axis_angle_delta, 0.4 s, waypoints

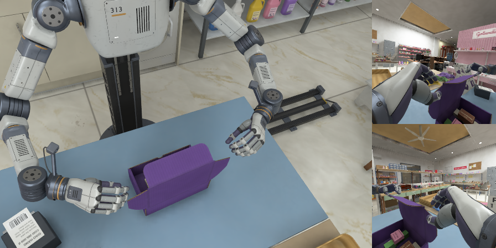R 574 -200 1069, 7 85 -53, 77 29 57, 28, tips 15 25 125, 21 69 125, 4 68 125, -12 69 121, -27 71 109. L 566 168 1068, 5 -89 -46, -80 24 -55, 29, tips 15 -25 124, 21 -69 125, 4 -68 126, -13 -69 121, -27 -71 109. Base. Camera 916 -237 1856, -49 31 -81, 42 90 9

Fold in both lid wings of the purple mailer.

right position: 0.8 -2.0 -1.4; rotation: -0.07 0.66 -0.75 30.0; gripper: 2.8; thumb: 0.0 0.0 0.0; index: 0.0 0.0 0.1; middle: 0.0 0.0 0.0; ring: 0.0 -0.1 0.0; little: 0.0 0.0 0.0
left position: 0.6 1.6 -1.3; rotation: 0.15 0.63 0.77 29.6; gripper: 2.8; thumb: 0.0 0.0 0.0; index: 0.0 0.1 0.0; middle: 0.0 0.1 0.0; ring: 0.0 0.0 0.0; little: 0.0 0.1 0.0
base: 0.0 0.0 0.0
